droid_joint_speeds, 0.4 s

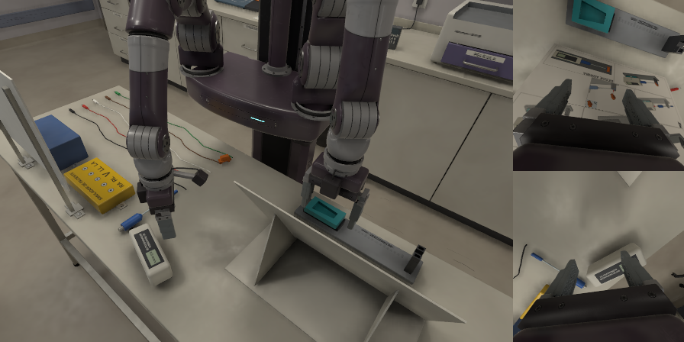R joints -28 43 22 85 1 31 72, 440 18 113, -1 0 -100, 70 72 -1, 78. L joints 34 9 27 127 0 17 -34, 274 335 195, 0 0 -100, 0 100 0, 94. Torso joints 829. Base. Camera 730 437 683, -64 -40 -66, -55 83 3

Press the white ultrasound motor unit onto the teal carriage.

[0.13, 0.25, -0.11, -0.32, 0.00, 0.14, 1.61, 0.17, 0.00, 0.00, 0.00, 0.00, 0.00, 0.00, 0.00, 0.00, 0.000, 0.000, 0.000, 0.000]
